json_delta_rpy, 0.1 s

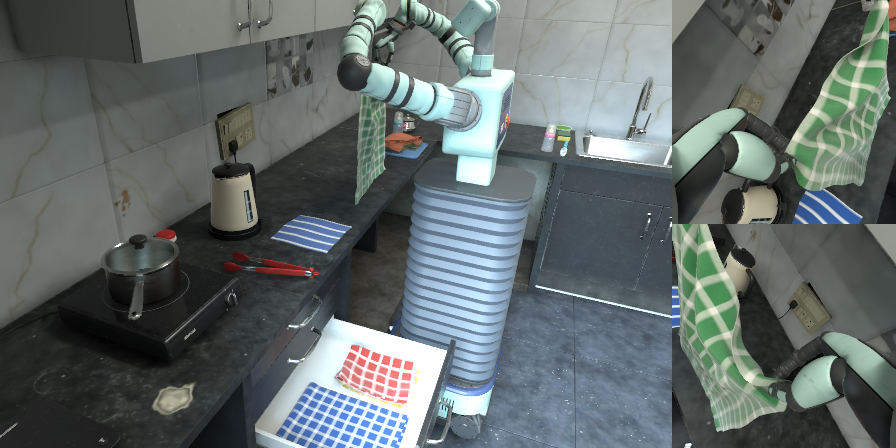R 371 -140 1319, -17 0 -99, 89 42 -15, 0, tips 13 36 103, 17 47 105, 3 45 104. L 370 121 1323, -17 0 -98, -89 43 16, 0, tips 13 -42 101, 19 -44 105, 4 -40 102. Base. Camera -236 1621 1597, 37 -82 -45, -91 -42 2

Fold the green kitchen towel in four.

{"right": {"position": {"x": -5.9, "y": -5.0, "z": -4.2}, "rotation": {"roll": 0.0, "pitch": -0.5, "yaw": 0.0}}, "left": {"position": {"x": -5.9, "y": -0.7, "z": -1.1}}}
